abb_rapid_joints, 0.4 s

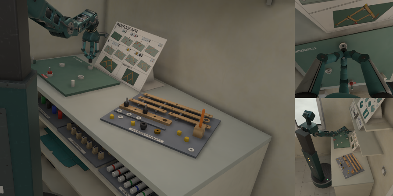R joints 20 52 46 13 -61 160, 673 -188 869, -1 0 -100, -100 3 1, 3, tips 0 -10 152, 8 5 152, -9 5 152. Torso joints 641. Base. Camera -903 -375 1393, 90 -9 -43, -5 -99 12
MoveAbsJ [19.5,52.3,46.4,12.8,-61.1,159.9], vmax, fine, tool0;
g_MoveTo 3.0;
Set_thumb [0.0,-10.0,151.7];
Set_index [8.0,4.6,151.9];
Set_middle [-8.8,5.1,151.7];
Set_torso [641.5];
Set_base [0.0,0.0,0.0];

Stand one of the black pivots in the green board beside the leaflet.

MoveAbsJ [19.5,52.2,46.0,13.0,-60.4,159.8], vmax, fine, tool0;
g_MoveTo 0.0;
Set_thumb [0.0,-3.0,147.6];
Set_index [-0.9,-1.3,146.7];
Set_middle [0.2,-1.9,146.5];
Set_base [-0.2,0.0,0.0];
